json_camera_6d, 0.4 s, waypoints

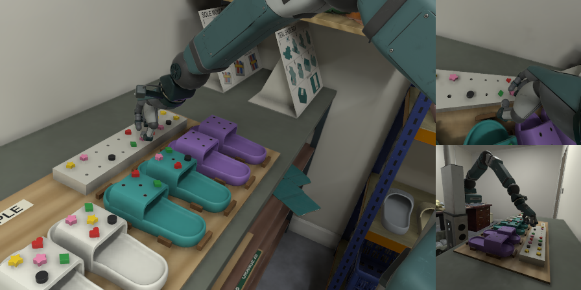R -180 -23 863, -32 87 38, -44 -49 75, 13, tips 17 27 106, 17 67 108, 6 43 74. Base. Camera 518, 16 -85 -50
{"arm": {"position": [-0.180, -0.023, 0.863], "rotation": [-0.839, -0.070, -0.540, -0.441, -0.494, 0.750], "gripper": 0.013, "thumb": [0.017, 0.027, 0.106], "index": [0.017, 0.067, 0.108], "middle": [0.006, 0.043, 0.074]}, "base": [0.000, 0.000, 0.000]}

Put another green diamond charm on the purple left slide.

{"arm": {"position": [-0.204, -0.005, 0.894], "rotation": [-0.813, 0.021, -0.582, -0.504, -0.524, 0.686], "gripper": 0.013, "thumb": [0.017, 0.027, 0.106], "index": [0.017, 0.068, 0.108], "middle": [0.006, 0.044, 0.074]}, "base": [0.001, 0.000, 0.001]}
